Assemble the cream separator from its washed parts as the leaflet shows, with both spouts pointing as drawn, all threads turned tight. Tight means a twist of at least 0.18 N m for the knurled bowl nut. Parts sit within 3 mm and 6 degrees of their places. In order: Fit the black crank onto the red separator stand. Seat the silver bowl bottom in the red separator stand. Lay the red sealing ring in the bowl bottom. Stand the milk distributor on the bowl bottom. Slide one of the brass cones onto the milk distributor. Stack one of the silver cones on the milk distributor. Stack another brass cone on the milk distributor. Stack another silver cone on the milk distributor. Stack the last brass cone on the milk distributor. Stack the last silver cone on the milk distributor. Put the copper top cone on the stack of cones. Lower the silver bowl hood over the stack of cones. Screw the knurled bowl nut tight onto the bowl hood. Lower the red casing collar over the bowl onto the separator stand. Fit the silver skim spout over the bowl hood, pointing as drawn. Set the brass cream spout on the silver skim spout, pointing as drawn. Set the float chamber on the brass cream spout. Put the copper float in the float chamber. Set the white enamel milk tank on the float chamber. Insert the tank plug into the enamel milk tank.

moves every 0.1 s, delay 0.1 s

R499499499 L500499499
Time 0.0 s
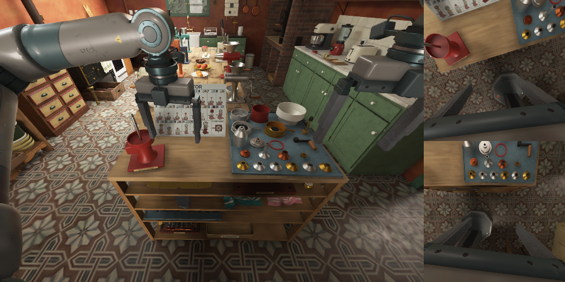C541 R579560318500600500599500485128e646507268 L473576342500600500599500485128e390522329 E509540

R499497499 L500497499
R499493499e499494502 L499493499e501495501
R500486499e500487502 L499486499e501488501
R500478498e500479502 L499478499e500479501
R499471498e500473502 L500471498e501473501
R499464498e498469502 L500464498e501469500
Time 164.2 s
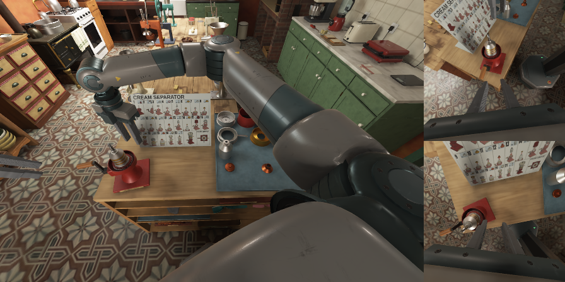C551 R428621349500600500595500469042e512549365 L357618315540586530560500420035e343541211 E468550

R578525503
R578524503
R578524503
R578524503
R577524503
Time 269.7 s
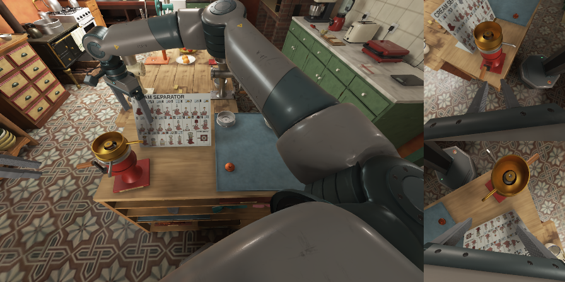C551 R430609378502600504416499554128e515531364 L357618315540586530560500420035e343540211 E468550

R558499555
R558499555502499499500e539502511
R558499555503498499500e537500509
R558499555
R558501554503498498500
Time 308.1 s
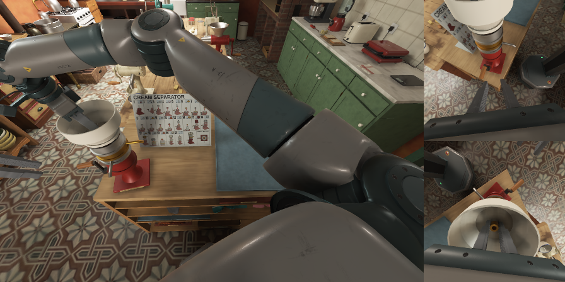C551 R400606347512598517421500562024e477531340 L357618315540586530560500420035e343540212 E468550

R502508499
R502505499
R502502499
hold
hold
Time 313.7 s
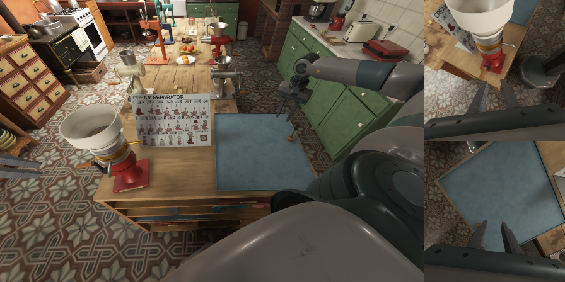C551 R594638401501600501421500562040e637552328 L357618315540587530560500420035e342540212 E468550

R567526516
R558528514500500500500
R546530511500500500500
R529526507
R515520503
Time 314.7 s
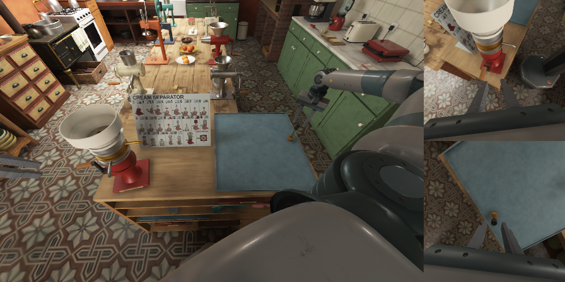C551 R620654408500600500421500562040e635553330 L357618315540587530560500420035e342540212 E468550

hold
hold
hold
R499498498
R497498497
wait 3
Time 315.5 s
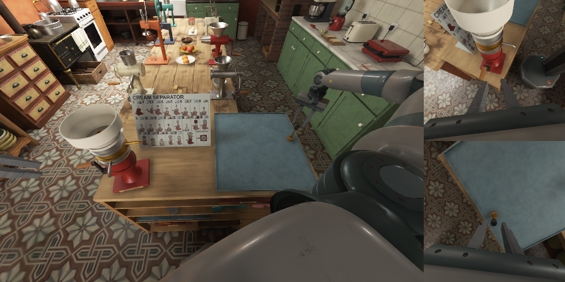C551 R619654407500600500421500562040e635553330 L356618315540587530560500420035e342540212 E468550

hold
R500508499
R500517499
R500522499
R500520499
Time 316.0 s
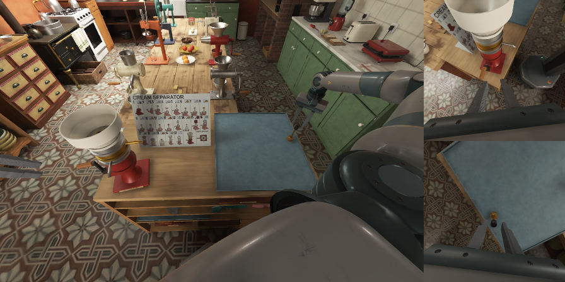C551 R619657407500600500421500562040e634554331 L356618315540587530560500420035e342540212 E468550

R500514499500500500500
R500509498
hold
hold
hold
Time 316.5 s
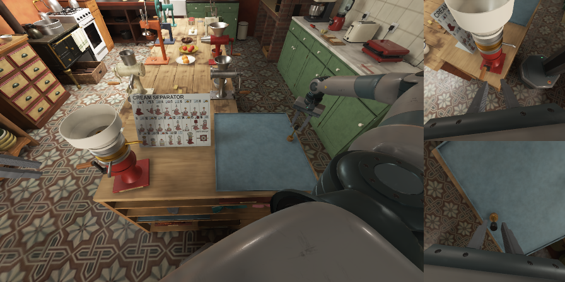C551 R619662407500600500421500562040e633555333 L357618315540587530560500420035e342540212 E468550

R499499499500500500460
hold
hold
R500498499
R500496499
R500485499
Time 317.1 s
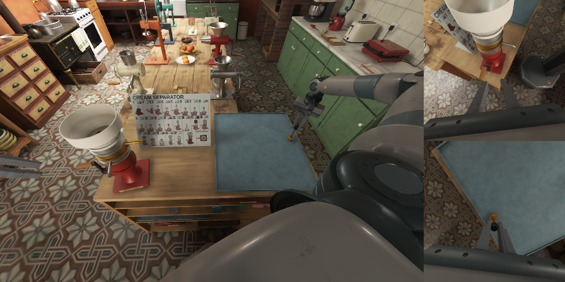C551 R619662407500600500421500562019e632555333 L356618315540587530560500420035e342540212 E468550

R498472498
R487459496
R474453493
R457454490
R444457488
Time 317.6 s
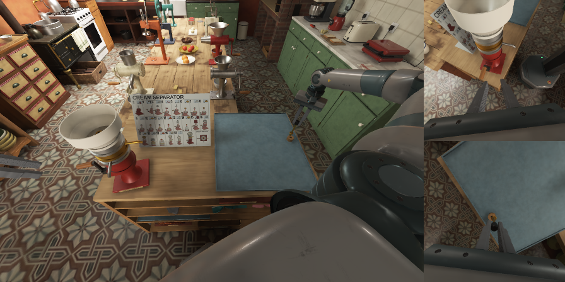C551 R613649406500600500421500562019e636553329 L356618315540587530560500420035e342540212 E468550

R436461487
R432463487
R432463486
R432463485
R432463485
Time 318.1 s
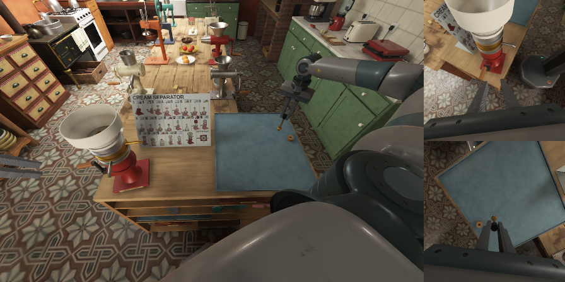C551 R590637402500600500421500562019e635552330 L357618315540587530560500420035e342540212 E468550

R431464485
R431464485e476492527 Le501501503
R431464485
R432463486
R431463485
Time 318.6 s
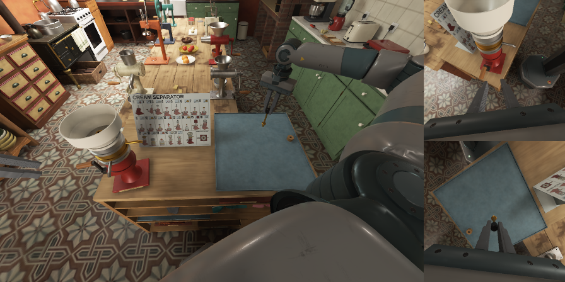C551 R564623397500600500421500562019e628549338 L357618315540587530560500420035e342540212 E468550

R432464485
R432464485
R432464485
R432464485
R431464485
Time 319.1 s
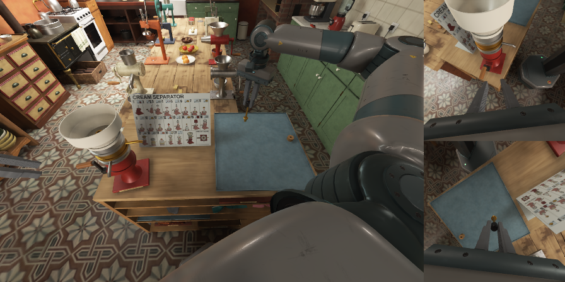C551 R538609392500600500421500562019e615545350 L357618315540587530560500420035e342540212 E468550

R431464485e446479531
R431464486
R432464485
R432464486
R432464485
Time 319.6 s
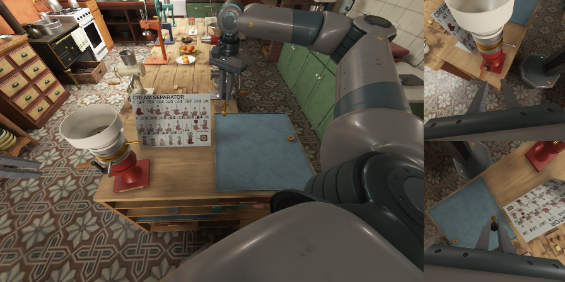C551 R512596387500600500421500562019e595538361 L357618315540587530560500420035e342540212 E468550

R432464485
R432465485e433475514
R432466484
R432467483
R431468481
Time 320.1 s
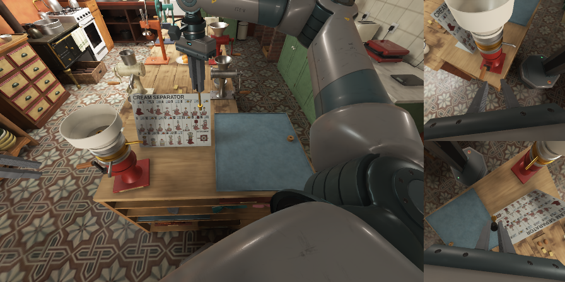C551 R483582381500600500421500562019e566527368 L357618315540587530560500420035e342540212 E468550

R431469479
R431471478
R431472476
R432474475
R432476473
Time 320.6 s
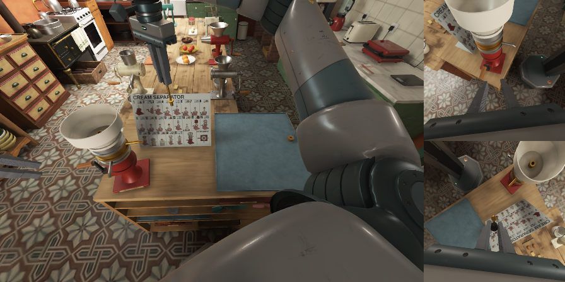C551 R459572374500600500421500562019e545520368 L357618315540586530560500420035e343540212 E468550

R432478471
R432480469
R432481468
R433482467
R433483467
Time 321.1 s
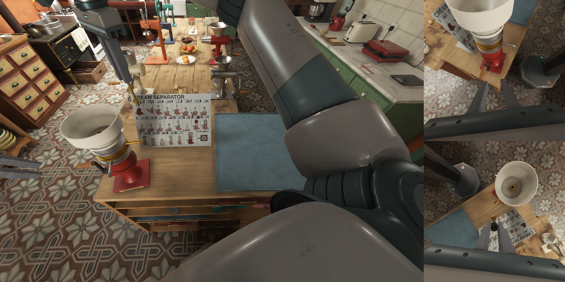C551 R432564363500600500421501562019e518514361 L357618315540586530560500420035e343540212 E468550

R433484467
R434487467
R438492468
R450510474
R465528481
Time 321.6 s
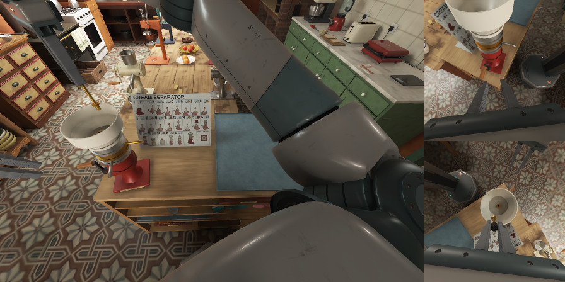C551 R404560349501600500421501562019e487511343 L357619315540586530560500420035e343540212 E468550

R481543490
R492547495
R499540498
R502529499
R502516498
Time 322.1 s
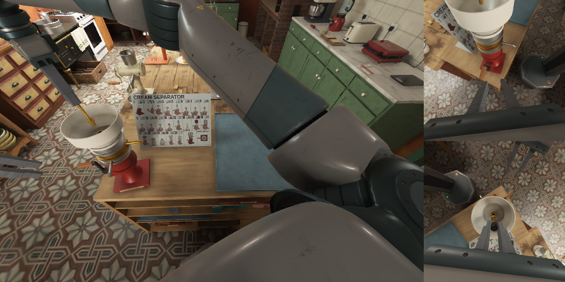C551 R399575347500600500421500562019e484520343 L357618315540586530560500420035e343540212 E468550

R502508498
hold
R502501499
hold
hold
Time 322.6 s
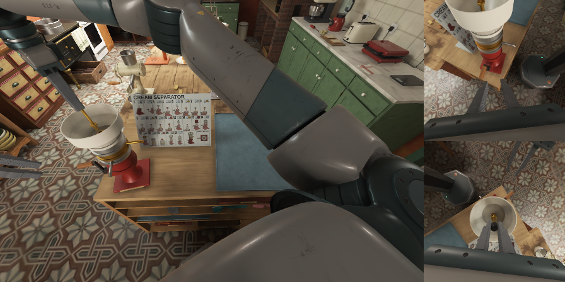C551 R399578347500600500421500562019e484521344 L357618315540586530560500420035e343540212 E468550

hold
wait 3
R503499500
R505499500
hold
hold
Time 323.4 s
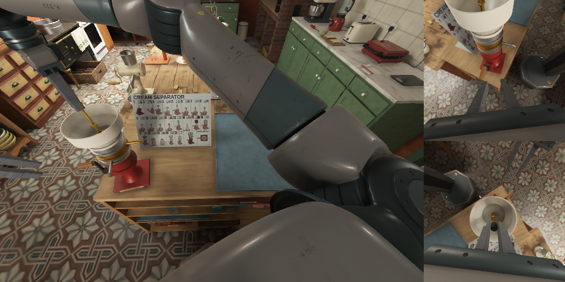C551 R399578347500600500421500562019e485521344 L357618315540586530560500420035e343540212 E468550

hold
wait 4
R502500499
R502502498
R502505498
R502506497
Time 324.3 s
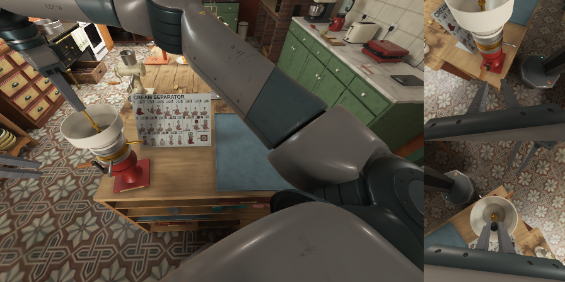C551 R399579346500600500421500562019e485521345 L357618315540586530560500420035e343540212 E468550

R502506498
R502506498
R502507499
R502507499
R502507500
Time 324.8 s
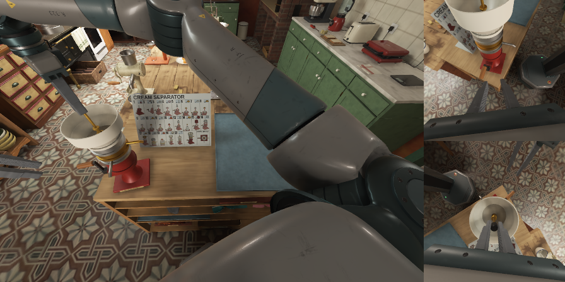C551 R399581346500600500421500562019e485522345 L357618315540586530560500420035e343540212 E468550

R502507500
R502507499
R502507499
R502507499
R502508499
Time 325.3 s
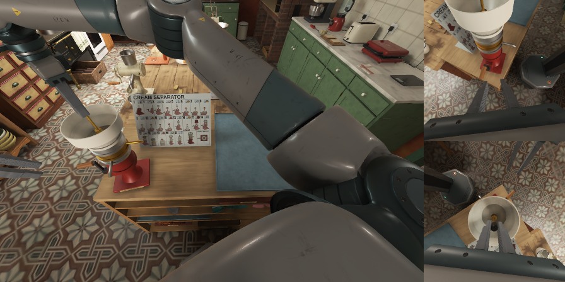C551 R399584346500600501421500562019e485524346 L357618315540586530560500420035e343540212 E468550

R502508499
R502507499
R502505499
hold
hold
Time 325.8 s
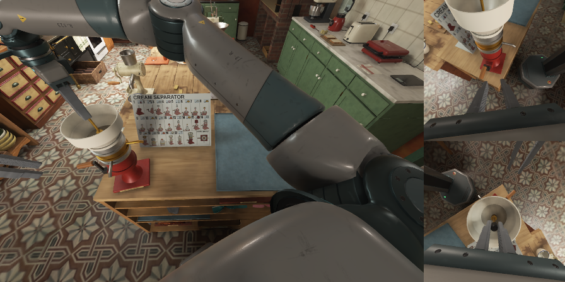C551 R399586346500600500421500562019e485525346 L357618315540586530560500420035e343540212 E468550

hold
R502499499
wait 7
R502499499500500500521
hold
hold
hold
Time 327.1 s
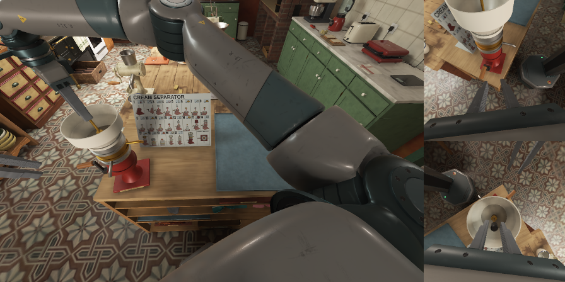C551 R399587346500600500421500562040e485525346 L357618315540586530560500420035e343540212 E468550

R502498500
R502489500
R503479499
R507467501
R514462503
R530468510
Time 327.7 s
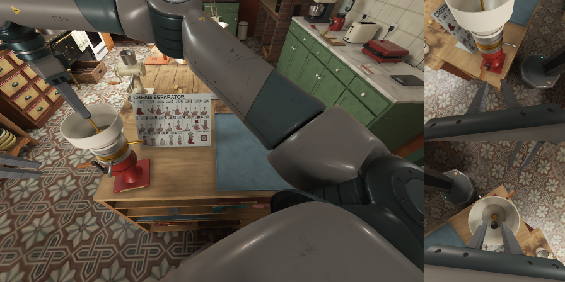C551 R399582346500600500421500562040e485523345 L357618315540586530560500420035e343540212 E468550

R546479516
R559490522
R566496525
R569498526
R569499525
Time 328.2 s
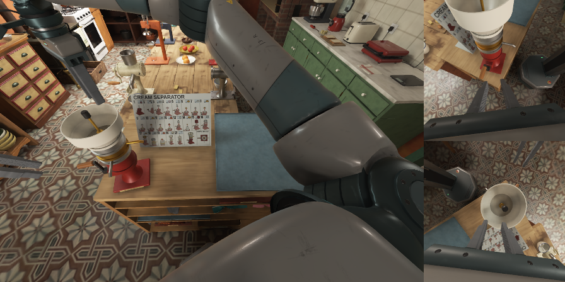C551 R417574354500600501421499562040e505518357 L357618315540586530560500420035e343540212 E468550

R568499524
R565499523
R555499519
R542499514
R526500508
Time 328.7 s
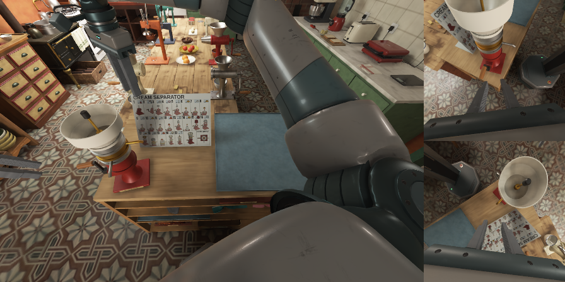C551 R441574363499600501421499562040e527519365 L357618315540586530560500420035e343540212 E468550

R514500504
hold
hold
hold
hold
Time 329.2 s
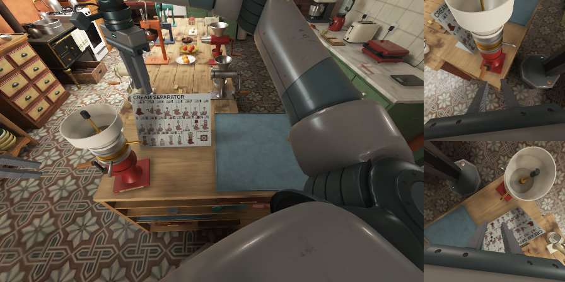C551 R445574364500600500421500562040e530519366 L357619315540586530560500420035e343540212 E468550

hold
hold
hold
hold
hold
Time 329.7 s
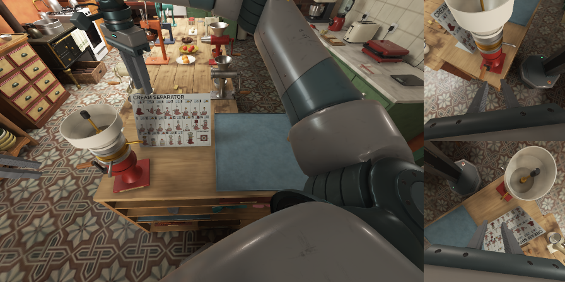C551 R445574364500600500421500562040e530519366 L357618315540586530560500420035e343540212 E468550

hold
hold
hold
hold
R502499499
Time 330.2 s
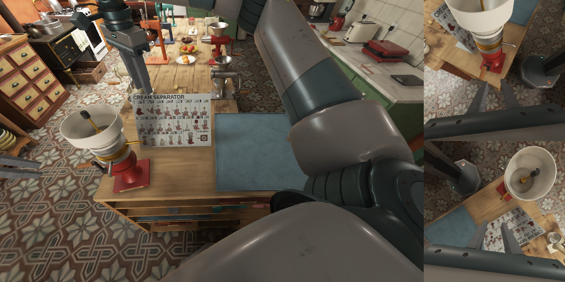C551 R445574364500600500421500562040e530519366 L357618315540586530560500420035e343540212 E468550

done
